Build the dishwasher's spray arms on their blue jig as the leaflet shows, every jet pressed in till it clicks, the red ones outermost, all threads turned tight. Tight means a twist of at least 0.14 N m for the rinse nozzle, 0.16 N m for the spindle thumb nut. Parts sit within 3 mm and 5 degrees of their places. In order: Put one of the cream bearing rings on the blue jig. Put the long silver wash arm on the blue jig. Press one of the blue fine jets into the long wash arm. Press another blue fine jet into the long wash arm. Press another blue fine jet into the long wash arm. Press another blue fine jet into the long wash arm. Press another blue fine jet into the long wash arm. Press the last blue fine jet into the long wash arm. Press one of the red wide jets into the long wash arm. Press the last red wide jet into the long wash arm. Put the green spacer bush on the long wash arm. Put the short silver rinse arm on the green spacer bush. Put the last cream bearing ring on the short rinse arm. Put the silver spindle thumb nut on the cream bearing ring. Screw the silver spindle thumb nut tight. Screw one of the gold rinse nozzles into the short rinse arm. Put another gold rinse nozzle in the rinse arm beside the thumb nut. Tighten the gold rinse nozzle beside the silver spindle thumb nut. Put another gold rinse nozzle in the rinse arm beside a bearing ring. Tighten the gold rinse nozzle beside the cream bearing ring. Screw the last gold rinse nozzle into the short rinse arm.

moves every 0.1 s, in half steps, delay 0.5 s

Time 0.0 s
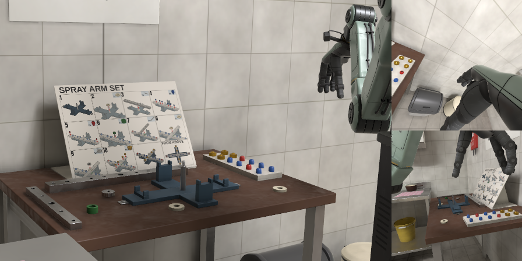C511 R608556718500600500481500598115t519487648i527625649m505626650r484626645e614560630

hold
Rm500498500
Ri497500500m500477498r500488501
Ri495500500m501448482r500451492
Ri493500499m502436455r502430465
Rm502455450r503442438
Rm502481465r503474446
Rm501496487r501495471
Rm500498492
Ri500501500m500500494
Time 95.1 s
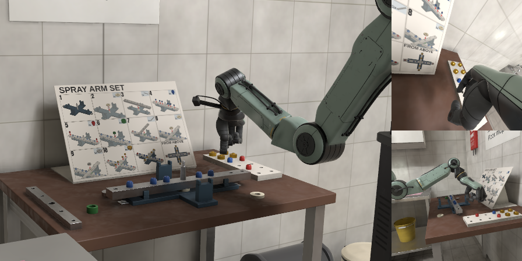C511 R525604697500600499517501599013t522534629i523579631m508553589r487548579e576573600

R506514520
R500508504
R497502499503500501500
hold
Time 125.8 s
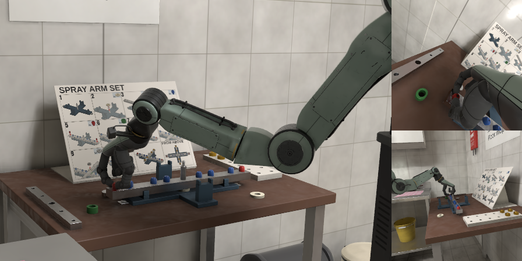C511 R452611616499600500442499581003t523540628i531569631m508554576r487552567e556572573

Rt506518491
hold
hold
R503504501
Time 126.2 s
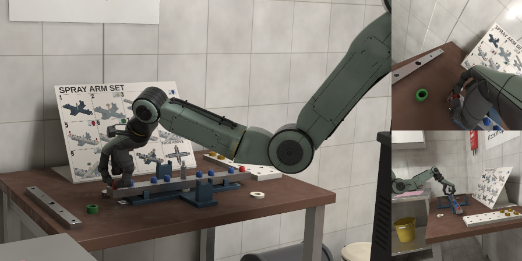C511 R452610616499600500441499581004t521540628i526570631m508554576r487552567e555571573

R503508501
hold
hold
Rt504514493i502487492
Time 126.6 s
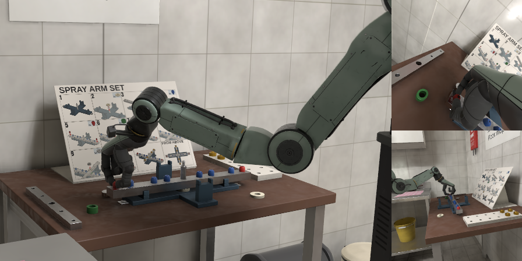C511 R452610616499600500441499581004t521539629i524570631m508554576r487552567e555571573

Rt501505498i500495498
Rt500499500i501500500
Ri500501500
Rt500499500i500501500
Rt500499500i500501500
Rt500497500i500503500
Rt500493500i499509499m500499504r500499503
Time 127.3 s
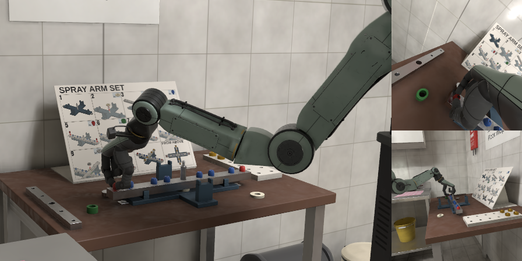C511 R452611616499600500441499581005t522539629i524570631m508554576r487552567e556572573

Rt500491501i498511499m500499508r500499506
Rt501492501i499509499m500498509r500499506
Rt500497500i499504500m500500507r500499507
Rt501500499m500500505r500499505
Rm500501504r500498505
Rt500501500
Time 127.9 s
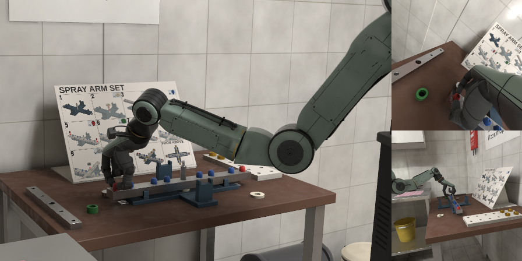C511 R452611616500600500441499581011t522534629i524576631m508553577r487552568e556572573

R500496500
R499482498
R494468492
R477476469500496500500
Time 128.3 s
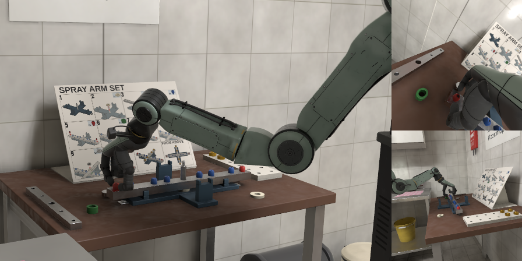C511 R452611616499600500441499581022t522527629i523584630m508552587r487550577e556572573

R461492444499490498500
R453500432500490500500
R455502436500490500500
R470510457
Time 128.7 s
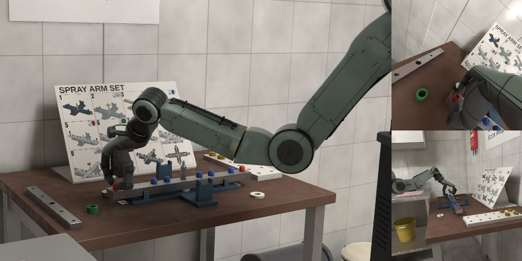C511 R452610616499600500441499581021t522528629i522584630m508553590r487548579e555571573

R485516481500496500500
R495512494
hold
hold
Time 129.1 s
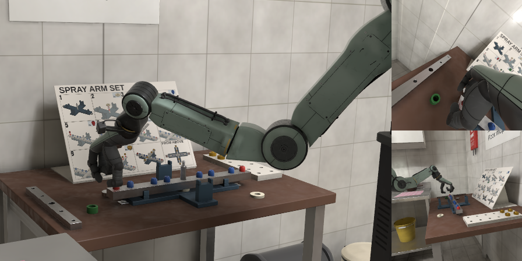C511 R445607606500600500437500578021t522528629i522584630m508553590r487548579e550568570

hold
hold
R501516502
R499532503
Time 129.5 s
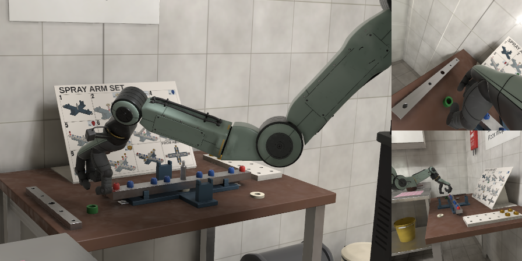C511 R440609600500600500434500575021t522528629i522584630m508553590r487548579e547567568

R498544501
R498546501
R500538500
R500526500
R500514500
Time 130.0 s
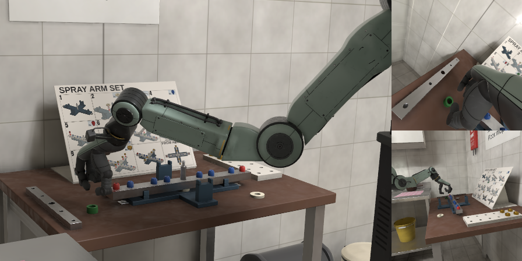C511 R440610600500600500434500575021t522528629i522584630m508553590r487548579e548567568

hold
hold
hold
Rt500503500i500496500
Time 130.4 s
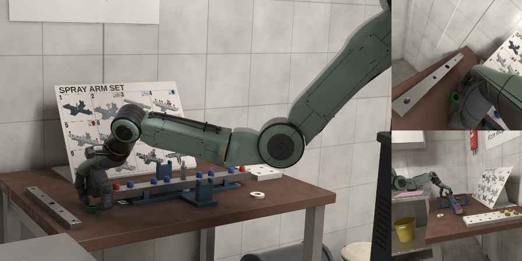C511 R440620600501600500434500575021t522528629i522584630m508553590r487548579e548567568

Rt500505500i501495500
Ri501495500
Ri501495500
Rt500502500i500495500
Rt500497500i500499500
